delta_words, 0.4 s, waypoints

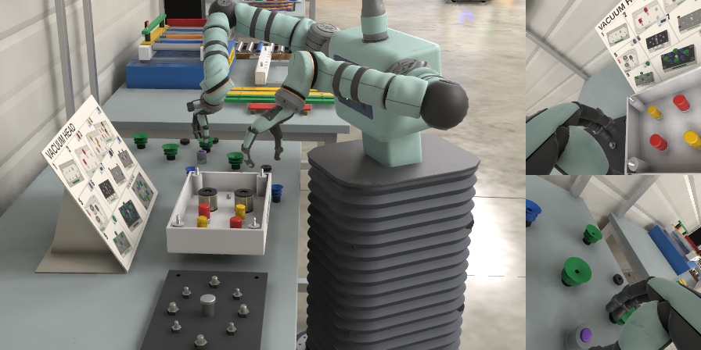R -172 673 1993, 0 100 0, -41 0 91, 43, tips 13 11 104, 20 67 106, 5 67 105. L 2 531 1438, 0 100 0, 85 0 53, 53, tips 13 -6 105, 20 -72 105, 6 -72 106. Base. Camera 750, 0 37 93, 100 0 0

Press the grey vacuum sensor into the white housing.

R left 2 down 44 near 1 tipaway 0 close 26t501514498i500490499m500491499 L right 0 open 1t500499500i500500500m500500500 B500500500
